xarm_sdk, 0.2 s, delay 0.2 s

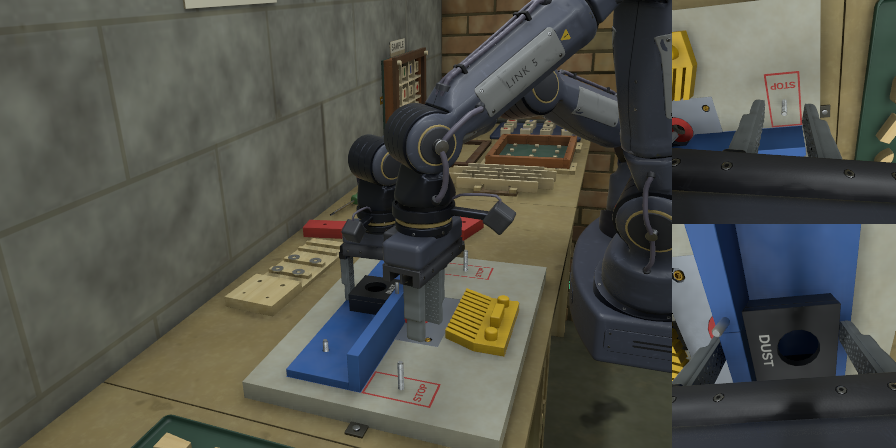R 445 283 53, 0 0 -100, 100 0 0, 104. L 321 471 133, 0 0 -100, 19 98 0, 36. Base. Camera 141 1087 503, 40 -85 -35, -91 -40 -6
right.set_servo_cartesian([444.8, 283.2, 53.1, -179.9, 0.0, 89.7])
right.set_gripper_position(802)
left.set_servo_cartesian([321.2, 471.4, 132.6, -179.9, -0.2, 169.3])
left.set_gripper_position(277)
base.move(0.0, 0.0, 0.0)

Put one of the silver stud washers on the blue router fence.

right.set_servo_cartesian([444.6, 278.3, 109.3, -179.9, 0.0, 91.5])
left.set_servo_cartesian([322.7, 470.2, 131.6, -180.0, -0.3, 169.3])
